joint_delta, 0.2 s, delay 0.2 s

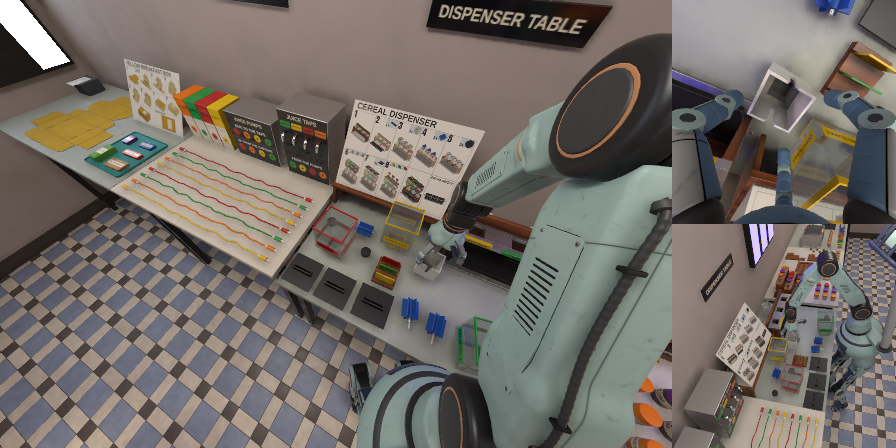R joints 19 24 122 5 28 -77, 366 -133 85, -1 0 -100, 59 81 -1, 100, tips 0 -58 147, 50 29 147, -50 29 147. Torso joints 280. Base. Camera 45 205 721, 58 -4 -81, -7 -100 0

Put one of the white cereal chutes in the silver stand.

R506526510526461475499t500499500i500500500m500501500 B500500500
